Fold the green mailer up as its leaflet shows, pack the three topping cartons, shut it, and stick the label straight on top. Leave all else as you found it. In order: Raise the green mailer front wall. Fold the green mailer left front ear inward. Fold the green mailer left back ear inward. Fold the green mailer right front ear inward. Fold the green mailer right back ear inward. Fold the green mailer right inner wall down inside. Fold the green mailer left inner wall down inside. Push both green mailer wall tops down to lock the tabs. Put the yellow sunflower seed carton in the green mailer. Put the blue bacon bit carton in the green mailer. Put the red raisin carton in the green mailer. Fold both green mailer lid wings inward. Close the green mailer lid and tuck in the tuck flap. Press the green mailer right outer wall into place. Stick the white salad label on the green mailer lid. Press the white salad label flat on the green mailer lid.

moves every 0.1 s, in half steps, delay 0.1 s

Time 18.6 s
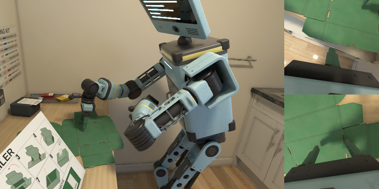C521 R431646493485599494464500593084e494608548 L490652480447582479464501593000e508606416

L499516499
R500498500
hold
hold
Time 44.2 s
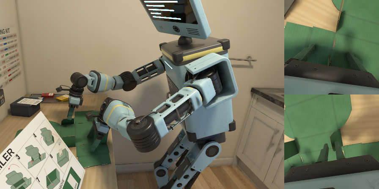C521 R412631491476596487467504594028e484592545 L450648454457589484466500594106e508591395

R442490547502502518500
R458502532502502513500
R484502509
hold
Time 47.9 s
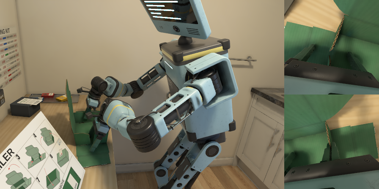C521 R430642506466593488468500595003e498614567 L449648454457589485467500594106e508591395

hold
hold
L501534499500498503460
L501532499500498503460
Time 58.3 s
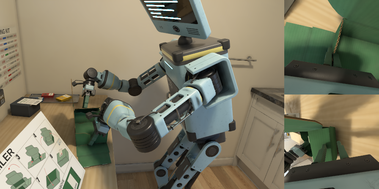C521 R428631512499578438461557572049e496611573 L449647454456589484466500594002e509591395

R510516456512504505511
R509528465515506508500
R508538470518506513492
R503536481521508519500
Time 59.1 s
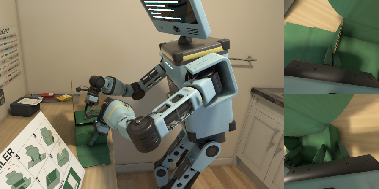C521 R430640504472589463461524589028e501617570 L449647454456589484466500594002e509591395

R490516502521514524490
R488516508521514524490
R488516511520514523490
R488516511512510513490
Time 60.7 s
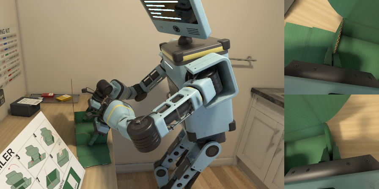C521 R429642506451585483468500595008e504619570 L449648454456589484466500594002e509591395

R492520500
R492522500
R492524500
L503532500
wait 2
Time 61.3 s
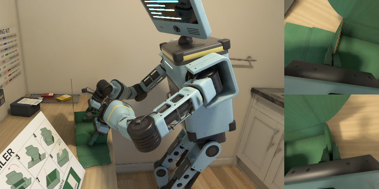C521 R429642506451585483468500595008e504619569 L449648454456589484466500594002e509591395

R492526500
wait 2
L500532500499502501513
L500524500
R492524500 L501486499500504500500
L503440500501506499500
R493524505503506500500 L503396500e490452481
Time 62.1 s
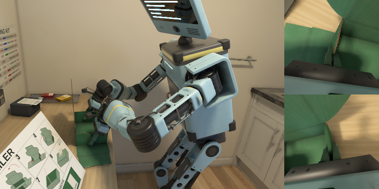C521 R429642505451585481467502594009e504619570 L450646453458589483467502594003e508589395

L509384502507506504495e494444473
R498522509 L519416469507504501500
L526464435507502495500
R499526507 L525496412505500491500
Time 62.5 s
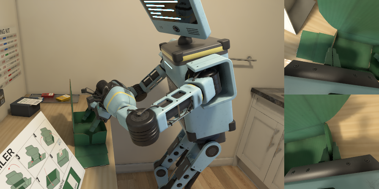C521 R428642505450585483469501595008e504619569 L453626448457589485469501595000e511580386

L526516405505498488500
L524530404505498486500e569482438
L521538404506498484500
R498528509 L520548408506500481500
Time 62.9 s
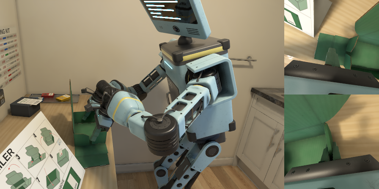C521 R428642505450585483469500595008e504619569 L459629428465593488468500595000e526576372

L519558415506500481500
L512570444504500487500
L504576474
L500552492500500497500
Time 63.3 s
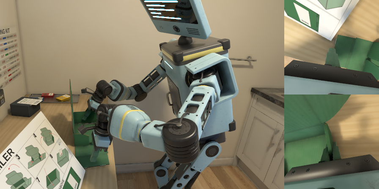C521 R428642505450585483469500595008e504619569 L463640413475597492468500595000e533577368

hold
hold
hold
hold
L497506500
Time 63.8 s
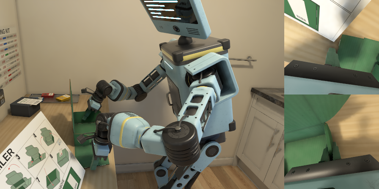C521 R428642505450585483469500595008e504619569 L463646412476597492468500595000e533579369

L497510500
L499512501
L499510501
L497510500
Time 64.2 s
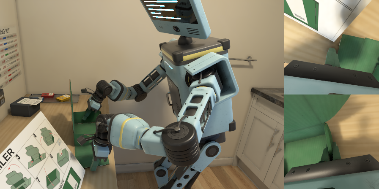C521 R428642505450585483469500595008e504619569 L463648412477597492468500595000e533580369

L497510500
L497502500
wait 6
L495502509
L494502516
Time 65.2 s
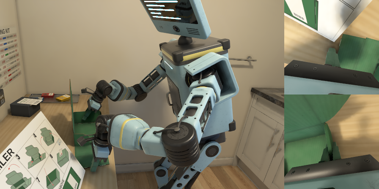C521 R428642505450585483469500595008e504619569 L463649412477597492468500595000e533580369

L493502520
L494502519
L495496512501498499500
L496486507
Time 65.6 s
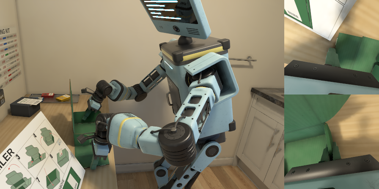C521 R428642505450585483469500595008e504619569 L462648415477597491467501594000e531581371

L496476507
R499526507 L496472507
L495470509506502503500
L494470513513504504500
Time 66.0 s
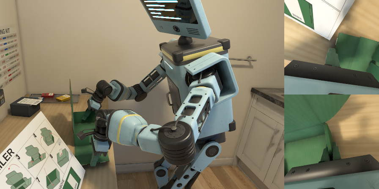C521 R428642505450585483469500595008e504619569 L462643415477597492467500594000e531579370

L491474519523506507500
L489478525530508511500
L490486526530508511500
L489490525526508510500
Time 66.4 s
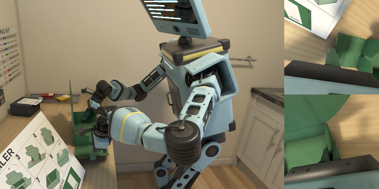C521 R428642505450585483469500595008e504619569 L461637419471595509472482594000e537577366

L490494523525508509500
L491496525525506509500
L489504530529508510500
L488514535529508510500
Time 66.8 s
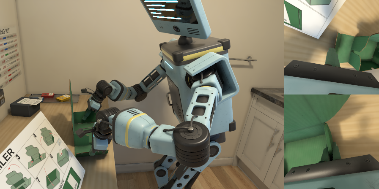C521 R428642505450585483469500595008e504619569 L459635423466590528478463590000e541577365

L487528529522506506500
L490538523513504504500e493516507
L491544522
R499526504 L493546523
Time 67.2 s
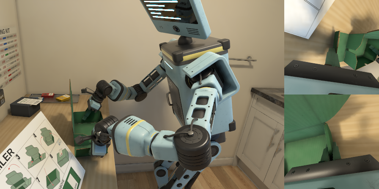C521 R428642506450585484469500595008e504619569 L457640427463583541483450585000e541580366

L493534529
L489510530
R499528504 L487466521
R499526504 L489458525501500501512
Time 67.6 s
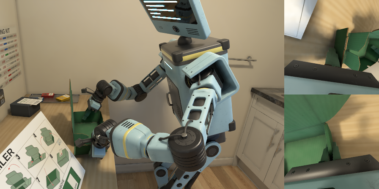C521 R428642506450585484470500595008e504619569 L456642432464583542483450585000e538582368

L486456533509502502500
L482456541514504505532
L480468544514504505500
L478482545512504505520
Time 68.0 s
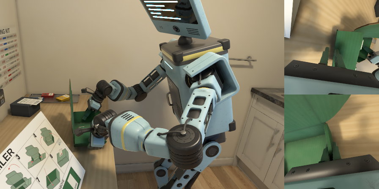C521 R428642506450585484470500595008e504619569 L453633439462579548486444582033e535582369

L479490548504502501500
L479496548496498499510
L478506545490496496500e455506529
L483514543487496496504
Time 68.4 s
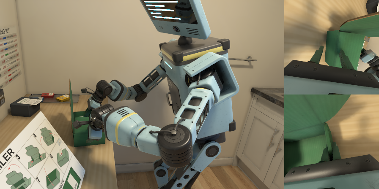C521 R428642506450585484470500595008e504619569 L449631449462579549487443581055e527584374

L487524539484496497500
L490538529480496498493
L494538516472492502500
L496530504466490505486
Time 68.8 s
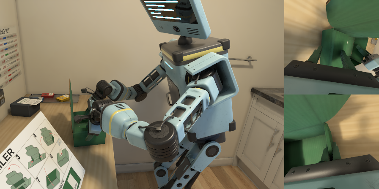C521 R428642506450585484470500595008e504619569 L447636457461585536483455588052e519587382

L494524497465490506500
L493522493465488506490
L494520492466486508486
L494516492468486506484
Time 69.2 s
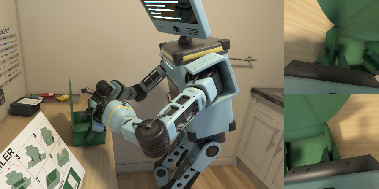C521 R428642506450585484470500595008e504619569 L446640455455589509477479595028e513589388

L495516488469486505500e472502534
L495514490472488504491
L497510489482492502484
hold
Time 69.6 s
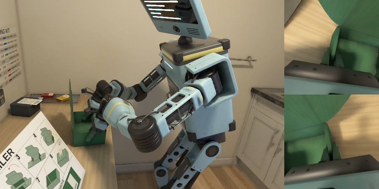C521 R428642506450585484470500595008e504619569 L446641453451586484468499595010e508589394

hold
hold
L496508496
hold
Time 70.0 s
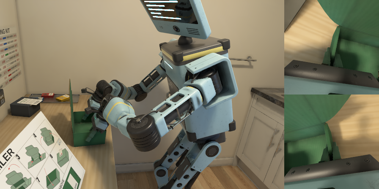C521 R428642506450585484470500595008e504619569 L446642453451586484469500595008e508589394

hold
hold
hold
hold
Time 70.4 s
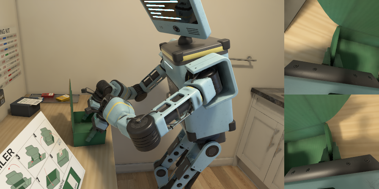C521 R428642506450585484470500595008e504619569 L446642453451586484469500595008e508589394

R500526503503500497508 L496510496500496500508
R500530503 L496514496
R500536503 L496520496500496500508
R499534501500500497508 L497526497
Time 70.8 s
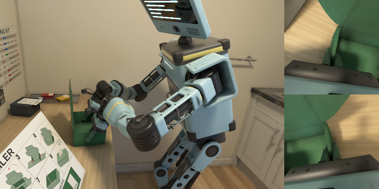C521 R428644506450585484470500595009e505620569 L446642453450585484468500595010e508590395

R499532501 L498528496500498497508
R497530503501500499500 L500528497
R497534503 L500528497
R497538503 L499528499
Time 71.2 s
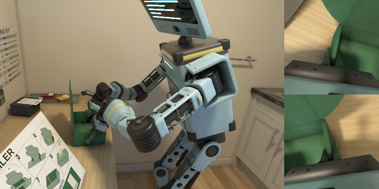C521 R428646506451586484470500595010e505620569 L446645453450585483467499595010e509591395

R497538503 L500530497
R497542503 L497534497
R496542502 L497538497
R496544502 L497538497
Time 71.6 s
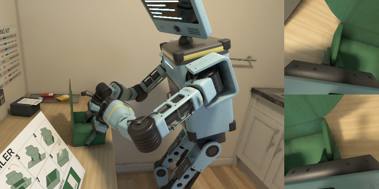C521 R428646506452586485470500595010e505619568 L446646453452586484467499594010e509591396

L497536497
R496544502 L496538496
L496540496
L496540496
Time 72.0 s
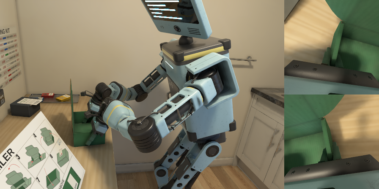C521 R428647506453587485470500595010e504619568 L446646453453587484467499594010e509592396

hold
hold
R495528503497500506504 L497524495497500506504
R490516505 L494510492
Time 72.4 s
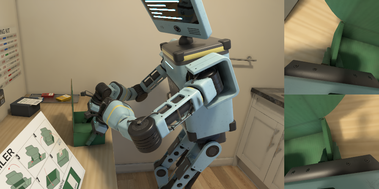C521 R428647506453587485470500595010e504619568 L446646453453587484467499594010e509592395

R472512510 L474508496496502507500
R451510516499502507500 L451506501496504507500
R440510519499504507500 L439510505497502503500
R440512519500506506500 L438510506499502501500
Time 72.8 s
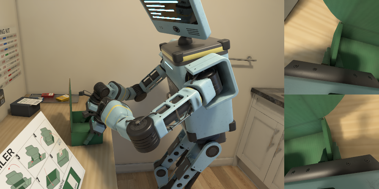C521 R423647507453587485470501596009e501617567 L440646454451586485469499595009e506591399

R443512519 L441510506499502501500e478490531
R444510517500506506500 L442510505499502501500
R446510519 L442510505499502501500
R446510519499506504500 L444510506499502501504
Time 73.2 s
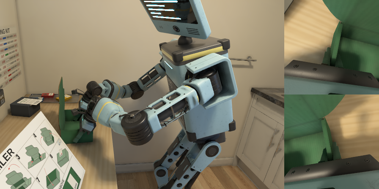C521 R412646510452587486473500596009e496612565 L427646456451586486472500596009e501589406

R444510517 L444510506
R443510519502506504500 L442510508499502501500
R446510519502506504500 L441510506
R450510517500506503500 L448508504499502501500
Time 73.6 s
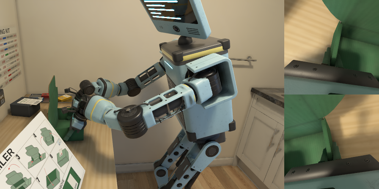C521 R401646513451586488475500597009e491605561 L415646459450586487475500597009e497588415

R467510513 L467508500
hold
hold
hold
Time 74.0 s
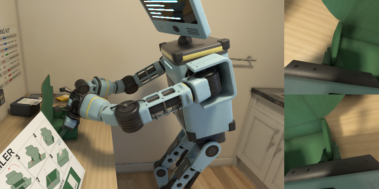C521 R396646514451586488476501597009e489603559 L410646460450586488476500597009e495587418

R500502500500500500500 L500502500500500500500
hold
R497502500500500500500
L500502500
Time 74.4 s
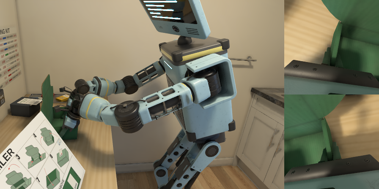C521 R396646514451586488476500597009e489603559 L410646460450586488476500597009e495587418

R500502500
hold
R500502500500500500515 L500502500501500499515
hold
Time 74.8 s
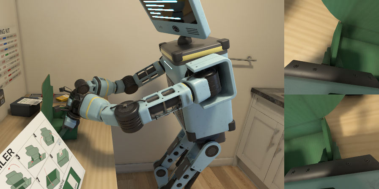C521 R395646514451586487476501597017e489602559 L409645460450586488476500597017e495587418

hold
hold
R501502501500502500500 L500500500
R505480507500504503500 L506472500500500497500
R511452512501504501500 L513436501498502493500
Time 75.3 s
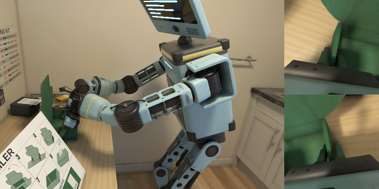C521 R396644514451586488477500597024e489603560 L410643460451586488476500597024e495586417

R513434512503502494500 L521414503502502486500
R516430512502500489540 L530412505505500480500
R512432516501502484540 L551432500503500484500e500468467
R507442528498506482540 L578458494501500496500e517486442
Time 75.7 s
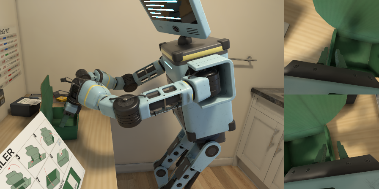C521 R399629517457590490479501598048e486599562 L417625460460591490477500597024e494578412

R496462550493512483540 L594476490499500504500e530504433
R484478569489518488540 L601482489499498507500e535508437
R478492579487522491533 L601488489499498507500
R475490577485520492500 L600488490496500507500
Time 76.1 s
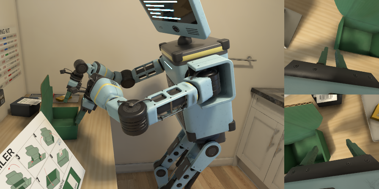C521 R396623531464593488491510599106e483594567 L439619458455589490477500597024e501579398

R475490577485520492500 L601488489496500507500
R477492574487520494500 L596488489499498507500
R486496549493514496500 L563494492499498504500e517500478
R495498517 L524500497
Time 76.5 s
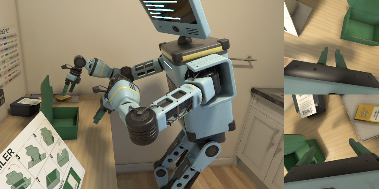C521 R392621546467593484505519598110e482591573 L458617456450586488477500597024e507580390

R499502501500500500500
hold
hold
hold
R503500500 L501500501
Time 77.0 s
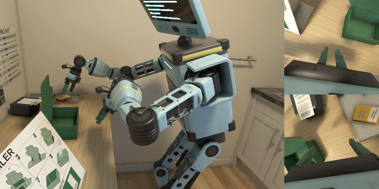C521 R392621546467593484505519598110e482591573 L458617456451586487476501597024e507580390

L501500501
L501500501
hold
R500500500
L500500500
R501500501
R500500503 B500500501
R500500506 B500500502
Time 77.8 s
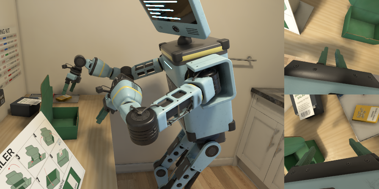C521 R392621546467593484505519598110e482591573 L458617456451586487476501597024e507580390

R502500507500502500500 B500500503
R503502511 B500500504
R504502514500502500500 B501500505
R505500515500504500500 B501499507
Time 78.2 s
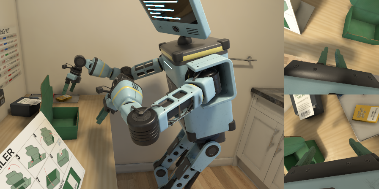C521 R392621546467593484505519598110e481592574 L459617455451586487475501597024e508580390

R505500518 B500499508
R507502522500502500500 B500500508
R508500524500504500500 B501500509
R508500524500504500500 B501499511
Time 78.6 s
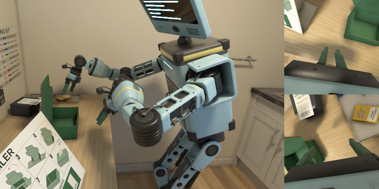C521 R392621546467593484505519598110e481594575 L460617452451586486473501596024e511580388

R507502528500504500500 B500499512
R507502531500506500500 B500499512
R510498531500506500500 B501500513
R510500533500506500500 B501500514
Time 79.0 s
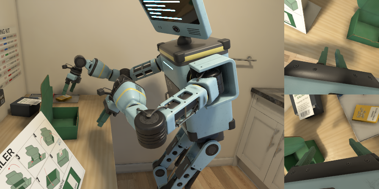C521 R392620546466593484506519598110e480596576 L462617449452586484469501595024e515580386

R511502536501506499500 B501499515
R512500540499506499500 B501499516
R512500540499506499500 B501499517
R514502542500506500500 B501499518
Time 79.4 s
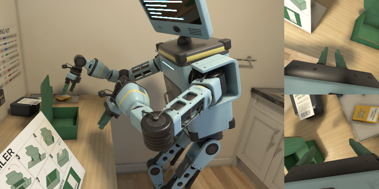C521 R392621546467593483505520598110e478599577 L464617443453586482465501594024e520580384

R512500543500508500500 B501499519
R514502545500508500500e515506535 B501499519
R514500547500508500500e515506537 B501499520
R514500550500508500500 B501499520
